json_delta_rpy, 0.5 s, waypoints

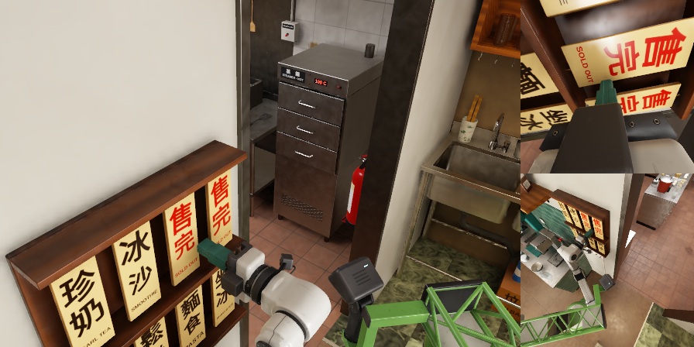R 423 545 1597, 71 70 5, -3 -4 100, 0. Camera -212 537 2175, 83 -12 -54, -14 -99 2

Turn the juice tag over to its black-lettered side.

{"arm": {"position": {"x": 11.0, "y": 35.4, "z": -0.7}, "rotation": {"roll": 0.1, "pitch": -0.1, "yaw": 0.2}}}
